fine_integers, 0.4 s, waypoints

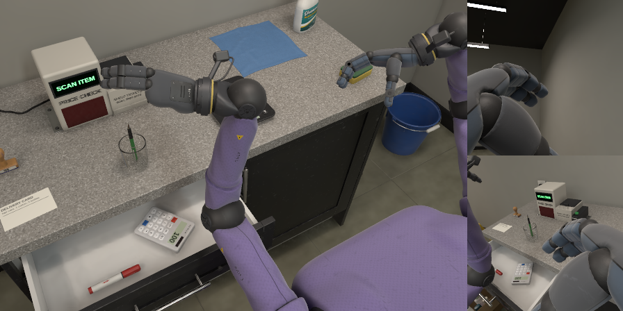R 450 -66 1239, -28 69 -66, 94 34 -4, 83, tips 17 -11 104, 26 92 107, 7 92 107. L 599 363 1318, 74 55 -38, 20 -72 -67, 83, tips 17 11 104, 26 -92 107, 7 -92 107. Camera 3 504 1790, 57 -34 -75, -50 -87 1
45034,-6634,123892,-13730,-19298,-5724,8260,1666,-1083,10422,2632,9175,10657,718,9175,10657,59865,36305,131773,-21249,1744,-10705,8260,1680,1080,10424,2632,-9177,10656,718,-9177,10656

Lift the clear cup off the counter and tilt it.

44985,-6607,123924,-13728,-19313,-5726,8260,1666,-1081,10422,2632,9174,10657,718,9174,10657,64412,36583,133169,-19410,3325,-12145,8260,1673,1077,10424,2632,-9175,10657,718,-9175,10657
